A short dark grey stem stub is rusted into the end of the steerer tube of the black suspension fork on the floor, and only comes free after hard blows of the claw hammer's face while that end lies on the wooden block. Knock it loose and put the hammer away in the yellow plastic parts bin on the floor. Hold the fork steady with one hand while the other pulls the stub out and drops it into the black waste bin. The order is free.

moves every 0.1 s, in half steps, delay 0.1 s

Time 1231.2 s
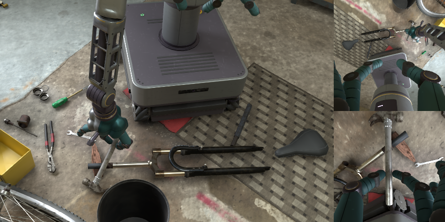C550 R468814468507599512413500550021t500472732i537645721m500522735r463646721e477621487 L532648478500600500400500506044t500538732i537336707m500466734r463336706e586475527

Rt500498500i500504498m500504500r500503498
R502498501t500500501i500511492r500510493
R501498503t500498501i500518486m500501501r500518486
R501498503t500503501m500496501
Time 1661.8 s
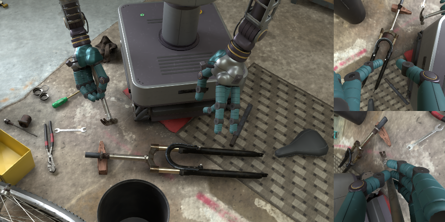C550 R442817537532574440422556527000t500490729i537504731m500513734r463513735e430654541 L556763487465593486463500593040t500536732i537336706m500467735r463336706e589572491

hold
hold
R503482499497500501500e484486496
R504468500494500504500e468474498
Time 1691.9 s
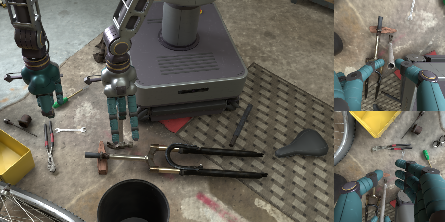C550 R406776481500600501479499598036t500466732i537530735m500531735r463531735e415578497 L474778487500600501479499598030t500531732i537337707m500472735r463343713e524594512

hold
Li500499500r500494495
hold
Lt500496500m500505500
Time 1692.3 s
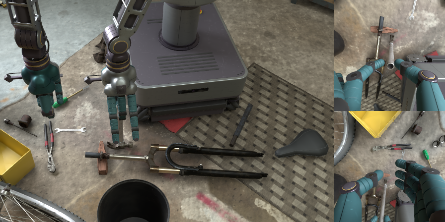C550 R406776481500600501479499598036t500466732i537530735m500531735r463531735e415578497 L474778487500600500479500598030t500530732i537335706m500472735r463337708e522594513

hold
Lt500496500m500505500
Lt500496500m500506500
Lt500496500m500505500
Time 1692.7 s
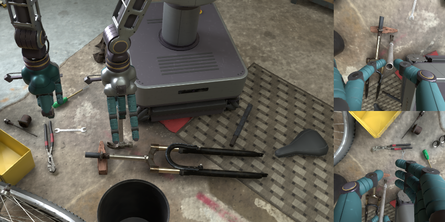C550 R406776481500600501479499598036t500466732i537530735m500531735r463531735e415578497 L474778487500600500479500598022t500527732i537336707m500477735r463338708e522594513

Lt500501500m500506500
Lt500494498i500502501m500510496r500501500
Lt500487495i500506505m500520491r500505504
Lt500480492i500511509m500527487r500509507
Li500510508r500509507
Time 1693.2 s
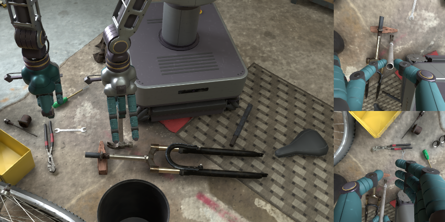C550 R406776481500600501479499598036t500466732i537530735m500531735r463531735e415578497 L474778487500600500479500598016t500526732i537344714m500482734r463345715e522594513

Lt500480492i500508506m500527487r500507505
Li500505503m500527488r500504503
Li500503502r500502501
hold
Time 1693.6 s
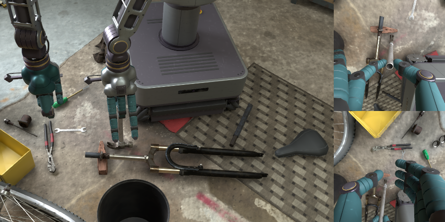C550 R406776481500600501479499598036t500466732i537530735m500531735r463531735e415578497 L474778487500600500479500598015t500525731i537359725m500482734r463358724e522594513

Li500498498
Lt500486495i500498499m500521491r500501501
Lt500495498i500499499m500507497r500501501
Lt500501500i500497498m500499500r500501501
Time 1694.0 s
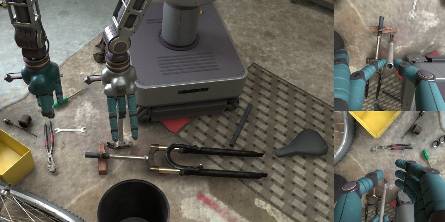C550 R406776481500600501479499598036t500466732i537530735m500531735r463531735e415578497 L474778487500600500479500598015t500525731i537363728m500481734r463357724e522594513

Lt500501500m500499500
Lt500502500i500496498m500499500
Lt500502500m500499500
Lt500505500i500492495m500495500r500495497
Lt500505500i500487491m500494500r500492494
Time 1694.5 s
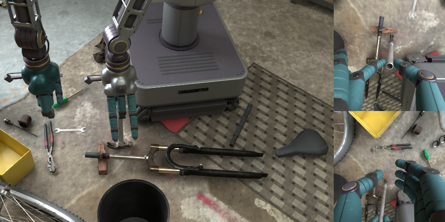C550 R406776481500600501479499598036t500466732i537530735m500531735r463531735e415578497 L474778487500600500479500598020t500527732i537362727m500479735r463359725e522594513

Li500488491r500483487
Li500490493r500483487
Li500490492r500485488
L497496501i500487489r500494495
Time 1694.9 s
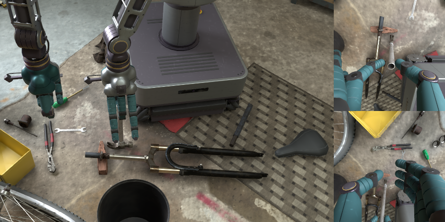C550 R406776481500600501479499598036t500466732i537530735m500531735r463531735e415578497 L474778487500600500479500598031t500532732i537350718m500473735r463348717e522594513

L494496500t500497500i500489490m500503500r500493493
Lt500495500m500506500
L497496501i500497497
Lt500495500m500506500
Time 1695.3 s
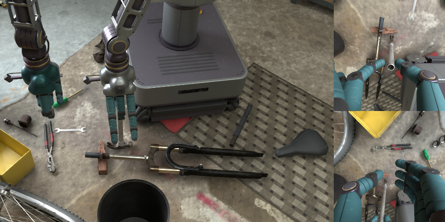C550 R406776481500600501479499598036t500466732i537530735m500531735r463531735e415578497 L473778486500600500479500598027t500530732i537337707m500475735r463343713e522594513

Lt500495500m500506500
Lt500500501m500506500
Lt500497499i500501501m500507497r500493494
Lt500489495i500507506m500517492r500498498
